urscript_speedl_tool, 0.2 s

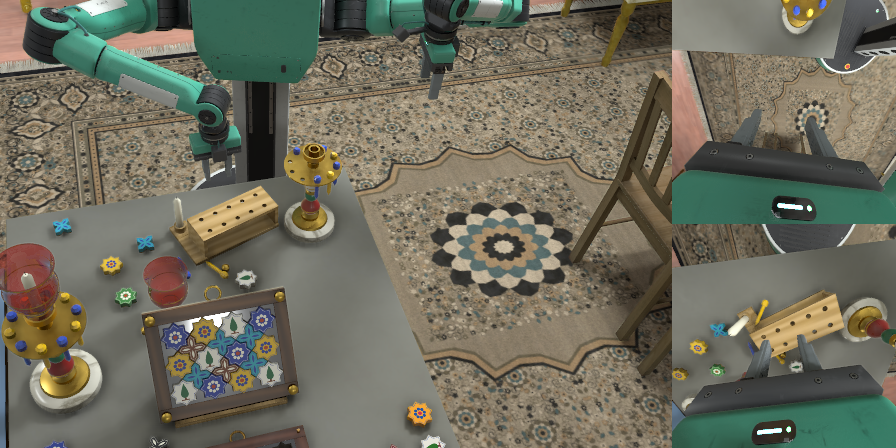R -192 1307 1295, 1 100 0, 94 -1 35, 39. L 280 1038 1339, 0 100 -1, -15 1 99, 65. Base. Camera 2298, 5 75 66, 100 -7 0

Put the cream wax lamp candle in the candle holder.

speedl(in_tool([0.021, -0.215, 0.086, -0.03, 0.01, -0.50]), a=5) # right
rq_move(165) # right
speedl(in_tool([0.000, 0.000, 0.000, 0.00, 0.00, 0.00]), a=5) # left
rq_move(104) # left
set_base([0.000, 0.000, 0.00])
